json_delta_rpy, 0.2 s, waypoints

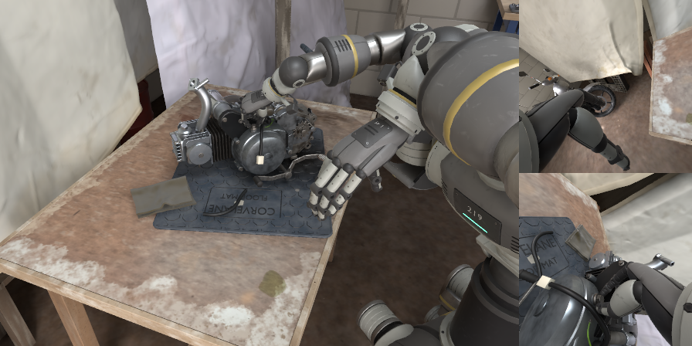R 371 -610 190, -12 -34 -93, 94 -35 0, 4, tips 9 27 105, 13 49 105, 5 37 55, -9 35 50, -18 34 45. L 470 -51 392, 0 0 -100, -100 0 0, 81, tips 13 10 103, 18 -89 104, 3 -90 105, -11 -90 102, -24 -88 86. Camera 749 296 739, -32 -74 -59, -92 40 0

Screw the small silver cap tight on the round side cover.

{"right": {"position": {"x": -0.6, "y": 0.3, "z": -0.5}, "rotation": {"roll": 0.2, "pitch": 0.2, "yaw": 9.0}, "grip": 0.13, "thumb": {"thumb_x": 2.5, "thumb_y": -5.0, "thumb_z": -0.5}, "index": {"index_x": -0.5, "index_y": 6.0, "index_z": 0.0}, "middle": {"middle_x": 0.0, "middle_y": 0.0, "middle_z": 2.5}, "ring": {"ring_x": 0.0, "ring_y": -0.5, "ring_z": 1.0}, "little": {"little_x": 0.1, "little_y": 0.0, "little_z": 0.5}}, "left": {"position": {"x": 0.0, "y": 0.1, "z": 0.0}}}
